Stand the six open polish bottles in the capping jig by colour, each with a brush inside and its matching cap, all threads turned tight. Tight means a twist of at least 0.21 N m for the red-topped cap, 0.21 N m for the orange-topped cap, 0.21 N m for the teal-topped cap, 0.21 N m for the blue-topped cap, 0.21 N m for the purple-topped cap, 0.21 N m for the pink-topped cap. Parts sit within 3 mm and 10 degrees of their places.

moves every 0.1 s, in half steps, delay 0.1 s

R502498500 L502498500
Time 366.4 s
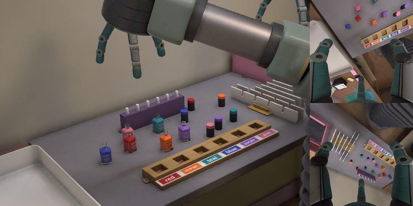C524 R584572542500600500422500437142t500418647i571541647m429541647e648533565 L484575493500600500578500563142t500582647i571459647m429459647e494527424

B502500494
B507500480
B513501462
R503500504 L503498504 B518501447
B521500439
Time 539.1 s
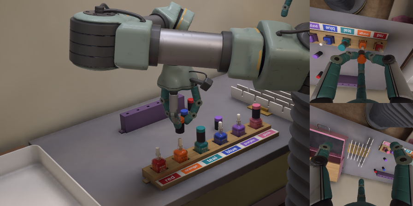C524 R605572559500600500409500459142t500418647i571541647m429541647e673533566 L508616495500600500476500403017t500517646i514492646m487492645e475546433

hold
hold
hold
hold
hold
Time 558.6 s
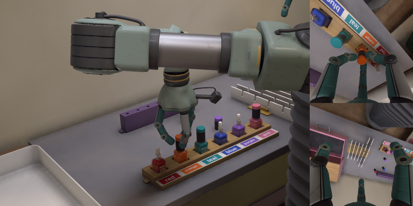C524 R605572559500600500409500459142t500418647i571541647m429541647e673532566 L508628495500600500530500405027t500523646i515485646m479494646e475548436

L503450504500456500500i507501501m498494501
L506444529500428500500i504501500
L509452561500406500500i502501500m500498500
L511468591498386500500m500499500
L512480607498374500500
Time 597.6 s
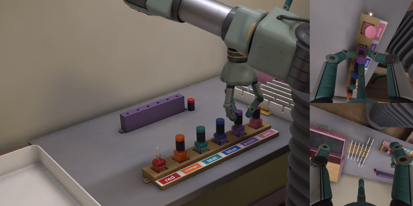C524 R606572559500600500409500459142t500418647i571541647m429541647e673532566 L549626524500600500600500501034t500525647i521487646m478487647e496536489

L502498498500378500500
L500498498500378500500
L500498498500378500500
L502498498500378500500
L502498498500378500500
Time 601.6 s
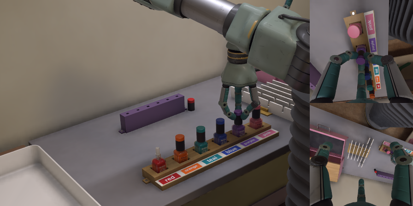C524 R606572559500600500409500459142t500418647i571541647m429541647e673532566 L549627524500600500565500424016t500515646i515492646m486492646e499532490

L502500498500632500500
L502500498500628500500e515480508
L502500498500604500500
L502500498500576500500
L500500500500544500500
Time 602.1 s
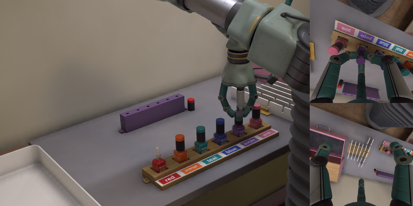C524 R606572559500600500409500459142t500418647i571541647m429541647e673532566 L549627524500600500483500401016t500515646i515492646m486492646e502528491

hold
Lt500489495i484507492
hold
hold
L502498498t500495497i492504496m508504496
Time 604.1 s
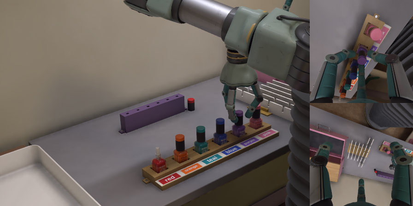C524 R606572559500600500409500459142t500418647i571541647m429541647e673532566 L549627524500600500598500517034t500525647i522488646m478488647e496537489

L502498498500374500500
L500498498500374500500e492524497
L502498498500372500500
L502498498500374500500
L502498498500374500500
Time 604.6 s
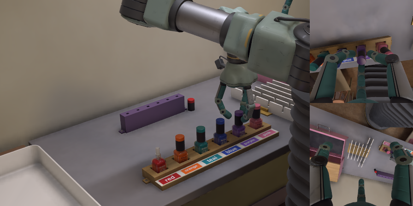C524 R606572559500600500409500459142t500418647i571541647m429541647e673532566 L549627524500600500540500592034t500525647i522488646m478488647e494543488

L500498498500374500500
L500498498500374500500
L502498498500378502500
L502498498500398502500e498518500
L502498498500424500500
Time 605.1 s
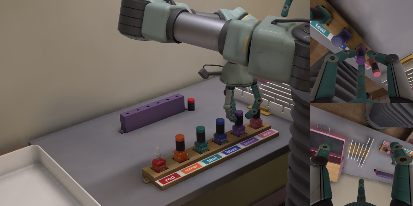C524 R605572559500600500409500459142t500418647i571541647m429541647e673532566 L549627524500600500449500586034t500525647i522488646m478488647e492550487

L502496498500458500500
L502496500500482500500
hold
hold
hold
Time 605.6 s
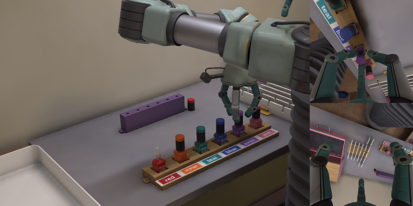C524 R606572559500600500409500459142t500418647i571541647m429541647e673532566 L549627524500600500434500575034t500525647i522488646m478488647e492551487

Lt500494500i497502501m505502500
L500500498
Lt500494500i496502500m505503500
Lt500495500i495503500m505503500
Lt500497499i495502498m504502498
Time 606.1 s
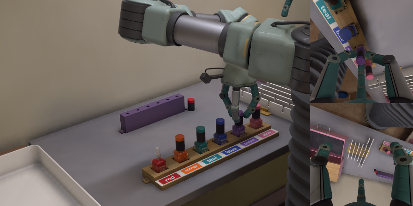C524 R606572559500600500409500459142t500418647i571541647m429541647e673532566 L549627524500600500434500575024t500519647i518490647m483490647e492551487

L502498498500506500500t500490495i487508493m513507493
L502498498500544500500t500489494i486508492m514508492
L502498498500588500500t500490495
L502496498500620500500t500486493i482511489m518510489
L502498498500628500500t500485492i480512488m519511488
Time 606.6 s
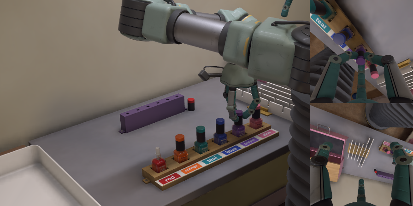C524 R605572559500600500409500459142t500418647i571541647m429541647e673532566 L549628524500600500472500596016t500515645i515491646m486492645e493548488

L502498498500630500500
L500498498500630500500m519510489e509470507
L500498498500630500500
L500498498500630500500
L502500498500630500500
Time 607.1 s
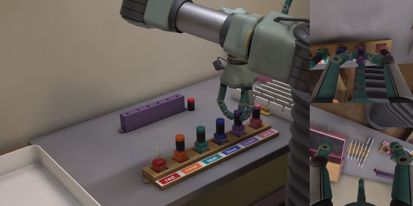C524 R606572559500600500409500459142t500418647i571541647m429541647e673532566 L549628524500600500566500575016t500515645i515491646m486493645e495541489

L502498498500630500500
L500498498500630500500
L500498498500630500500e515470506
L500498500500632498500
L502498500500632498500i482513489
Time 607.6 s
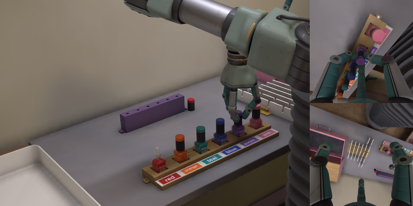C524 R606573559500600500409500459142t500418647i571541647m429541647e673532566 L549628524500600500598500483016t500515645i515491646m486493645e498535490

L500498500500630500500
L500498498502626500500
L500498498500608500500
L502498498500586500500
L502498500500568500500t500486493m519507489
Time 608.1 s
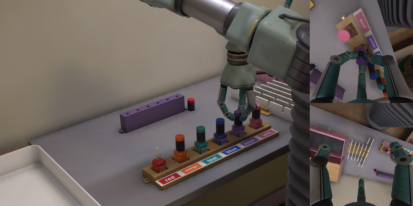C524 R606572559500600500409500459142t500418647i571541647m429541647e673532566 L549628524500600500553500415016t500515645i514491646m485494646e499532491

L500498498500562500500
L500498498500558500500t500487493i487514490m522503489
L500498498500556500500t500487494i490515491m523500490
L500498500502552500500t500488494i492516492m523498490e496510501
L498498500502548500500i493518492m524497490
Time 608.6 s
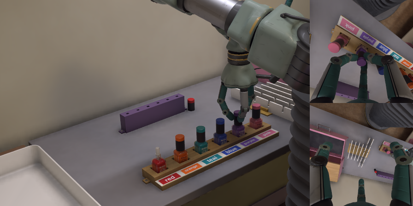C524 R606572559500600500409500459142t500418647i571541647m429541647e673532566 L549628524500600499505499400016t500515645i509488644m482499646e501530491

L498498500502544500500i494519492m525495490
L498498500500540500500i495520492m525493490
L502498502500532500500t499488494i494522491m522492492
L502496502500526500500t499489495m521491493
Lt499489494
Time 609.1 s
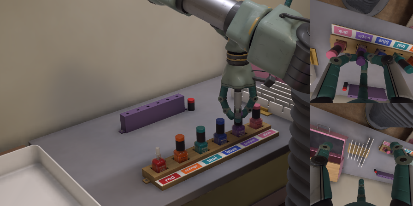C524 R605572559500600500409500459142t500418647i571541647m429541647e673532566 L549628524500600499479499402015t500515645i510487645m484501644e500530491

Lt499489494
L502498500502504502500t499489495i494522492
hold
hold
Lt499489495i495522492m519490494
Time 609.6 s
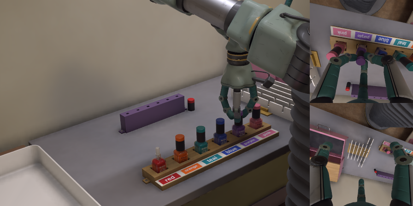C524 R606572559500600500409500459142t500418647i571541647m429541647e673532566 L549628524500600500475500403016t500515645i511487645m485501644e501530491

Lt499492496i493514494m513496495
L502496500t500497499i498505499m504499499
Lt500501500i501500500m499499500
Lt500502500i503500500m498498500
L502496500t500503500i504500500m498496500
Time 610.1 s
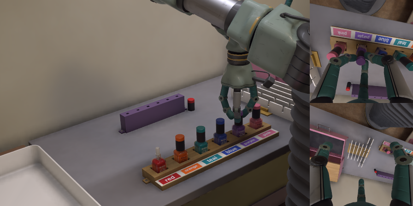C524 R606572559500600500409500459142t500418647i571541647m429541647e673532566 L549628524500600500474500403020t500517646i511485645m483502644e501530491

Lt500504500i505499500m497496500
L502492498500498500500t500507500i508500501m495492501
L502472498500484500500i507501501m496491502
L498452502500466500500i505502501m498492502
L486444526500442500500m499495501
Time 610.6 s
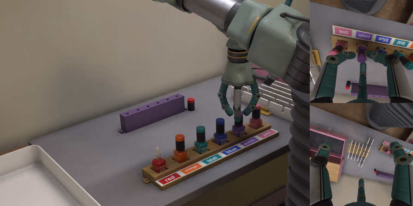C524 R606572559500600500409500459142t500418647i571541647m429541647e673532566 L549624525500600500482500402032t500525646i520486646m478491646e501527490

L470452557500424500500t500501501i502501501m500497501
L452466588500404500500
L443480607500388500500i501501500
L438490616500378500500m500499500
L439494618500376500500
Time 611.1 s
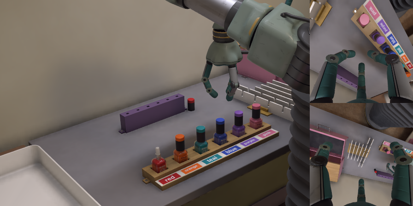C524 R606572560500600500409500459142t500418647i571541647m429541647e673532566 L539617544500600499555499416034t500526647i522487647m478488647e502528492

L439498618502376500500
L438502616502380502500
L438506614502388502500
L441512608502400502500
L454534584502426502500
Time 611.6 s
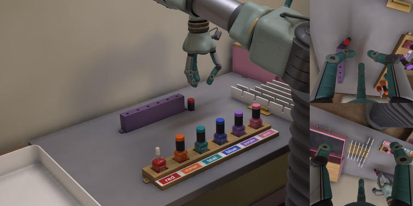C524 R606572559500600500409500459142t500418647i571541647m429541647e673532566 L525618570501600499600499492035t500526647i522487647m478487647e511538504

L470556555502456502500
L485566524500482502500
L495560507
L500540498
L500520498
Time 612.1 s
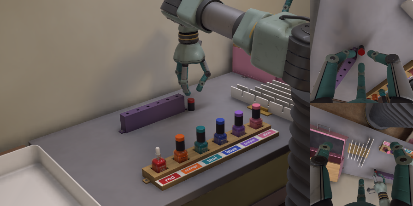C524 R606572559500600500409500459142t500418647i571541647m429541647e673532566 L521631578500600499599500513035t500526647i522487647m478487647e516550511

hold
L502500498502500500500
L501498496
hold
hold
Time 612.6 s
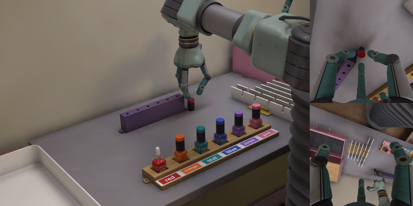C524 R606572559500600500409500459142t500418647i571541647m429541647e673532566 L521632578500600500599500512035t500526647i522487647m478487647e516551511

hold
hold
hold
hold
hold
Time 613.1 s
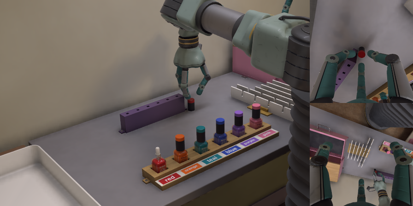C524 R606572559500600500409500459142t500418647i571541647m429541647e673532566 L521632578500600500599500512035t500526647i522487647m478487647e516551511

L501510492
L501520490
L501528490
L499526494
L499522496
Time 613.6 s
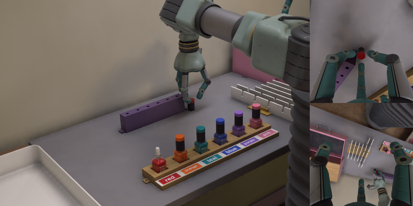C524 R606572559500600500409500459142t500418647i571541647m429541647e673532566 L520637577500600500599500513035t500526647i522487647m478487647e515553510

L502514498
hold
hold
hold
L499498496t500495500i496502500m504502500
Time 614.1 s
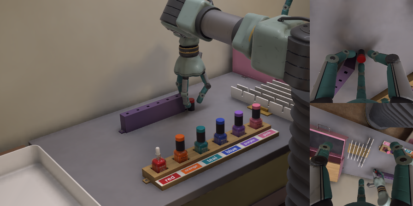C524 R606572559500600500409500459142t500418647i571541647m429541647e673532566 L521639577500600500599500512035t500526647i522487647m478487647e515555511

L499500496t500494500m505503500
Lt500494500i496503500m505503500
Lt500498499i499501499m501501499
Lt500493497i491505496m509505496
Lt500498500i498501500m502501500
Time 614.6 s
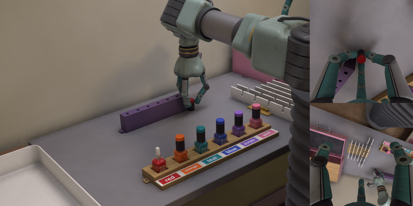C524 R606572559500600500409500459142t500418647i571541647m429541647e673532566 L520639577500600500599500512021t500518646i516491645m484491646e515555511

Lt500495498i494503497m507504497
L501492496t500488494i485508492m515509491
L501472496t500484492i481511488m520511488
L502448498t500487494i484509491m517509490
L502414498t500488494m516509491
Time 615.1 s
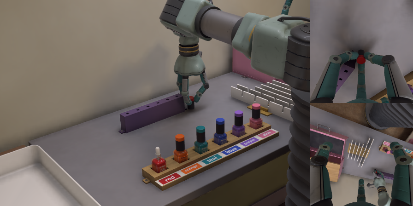C524 R606572560500600500409500459142t500418647i571541647m429541647e673532566 L520635577500600500599500513016t500515645i515492645m486492645e515552510

L501390496500498500500t500489495i485508492m515508492
L498390484500486500500t500490495i486508492m514508492
L494410471500466500500e489436477
L486442444498434500500i487507493m513508493
L478466422498404500500t500491495m513507493
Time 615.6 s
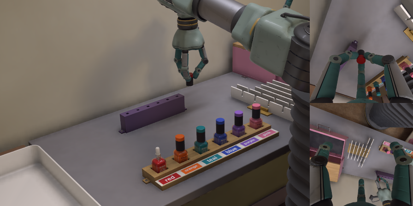C524 R606572559500600500409500459142t500418647i571541647m429541647e673532566 L520616574500600500597500525016t500516645i515492645m486492645e513540507

L474482409500384500500
L474490405500376500500t500491496
L476492408500374500500t500490495i486507492m514508492e439492430
L479494412500372500500t500489495i485508492m515508491e443500432
L479494416500372500500
